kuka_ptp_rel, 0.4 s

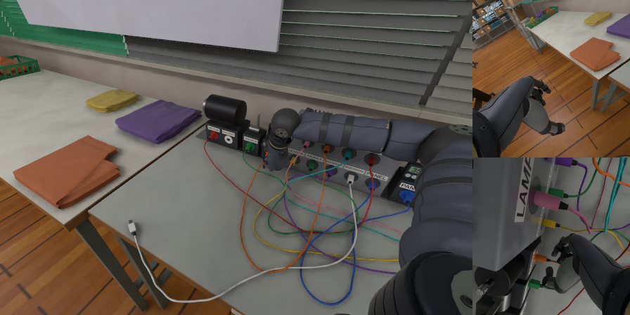R joints 90 73 -96 104 -111 73 28, 569 -437 861, 84 -4 -55, -54 -22 -81, 13, tips 17 27 106, 17 67 108, 6 43 74, -10 40 64, -21 38 58. L joints 112 88 -73 120 -91 91 -123, 428 381 1091, 9 -24 -97, -94 -34 -1, 51, tips 15 -2 124, 15 -92 125, 6 -43 74, -10 -40 66, -21 -39 59. Torso joints 581. Base. Head -31 38. Camera 123 -45 1306, 68 -41 -61, -51 -86 0

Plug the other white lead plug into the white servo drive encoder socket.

R: PTP_REL {A1 5.39, A2 -6.78, A3 1.32, A4 4.37, A5 -1.04, A6 12.06, A7 -1.30}
R: GRIP(13.6)
R: SET_ring({ring_x 0.0, ring_y 0.0, ring_z 1.0})
R: SET_little({little_x -0.4, little_y 0.1, little_z 1.4})
L: PTP_REL {A1 -0.04, A2 -0.07, A3 0.01, A4 0.00, A5 -0.06, A6 -0.03, A7 0.06}
